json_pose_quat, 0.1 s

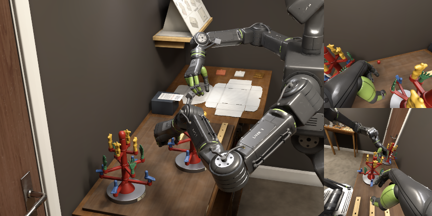R 416 -176 242, -37 16 -91, 35 94 2, 34, tips 15 22 124, 23 71 125, 6 72 125, -10 41 66, -22 39 60. L 488 109 153, 4 -50 -87, -100 -8 0, 27, tips 15 -18 125, 15 -76 125, 7 -43 74, -10 -41 66, -22 -39 60. Base. Camera 82 1457 926, 27 -87 -42, -96 -29 -3
{"right": {"position": [0.416, -0.176, 0.242], "rotation": [0.201, -0.172, -0.963, -0.046], "gripper": 0.034, "thumb": [0.015, 0.022, 0.124], "index": [0.023, 0.071, 0.125], "middle": [0.006, 0.072, 0.125], "ring": [-0.010, 0.041, 0.066], "little": [-0.022, 0.039, 0.060]}, "left": {"position": [0.488, 0.109, 0.153], "rotation": [0.177, 0.710, -0.655, 0.190], "gripper": 0.027, "thumb": [0.015, -0.018, 0.125], "index": [0.015, -0.076, 0.125], "middle": [0.007, -0.043, 0.074], "ring": [-0.010, -0.041, 0.066], "little": [-0.022, -0.039, 0.060]}, "base": [0.000, 0.000, 0.000]}

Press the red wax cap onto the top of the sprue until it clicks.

{"right": {"position": [0.415, -0.221, 0.227], "rotation": [0.229, -0.305, -0.921, -0.081], "thumb": [0.015, 0.023, 0.124], "little": [-0.021, 0.039, 0.060]}, "left": {"position": [0.540, 0.086, 0.137], "rotation": [0.152, 0.747, -0.620, 0.187], "thumb": [0.015, -0.017, 0.125], "middle": [0.006, -0.044, 0.074], "little": [-0.021, -0.039, 0.059]}}
